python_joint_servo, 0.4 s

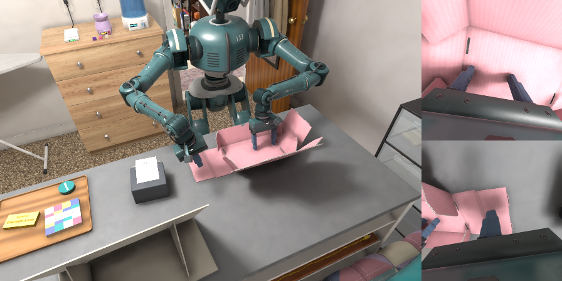R joints 77 44 -76 75 95 -86 25, 543 -235 50, -3 29 -96, 9 -95 -29, 0. L joints 77 24 -86 99 64 -88 79, 483 55 17, 25 2 -97, 8 -100 0, 75. Torso joints 357. Base. Camera 1260 -352 805, -73 17 -66, 25 97 -3
right.servo_j([1.352, 0.761, -1.323, 1.313, 1.664, -1.503, 0.434])
right.gripper.move(0.000)
left.servo_j([1.340, 0.414, -1.496, 1.726, 1.109, -1.535, 1.381])
left.gripper.move(0.075)
torso.move(0.357)
base.move(0.000, 0.000, 0.000)

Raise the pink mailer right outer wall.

right.servo_j([1.374, 0.822, -1.411, 1.442, 1.474, -1.559, 0.520])
left.servo_j([1.316, 0.412, -1.512, 1.704, 1.098, -1.506, 1.372])
torso.move(0.356)
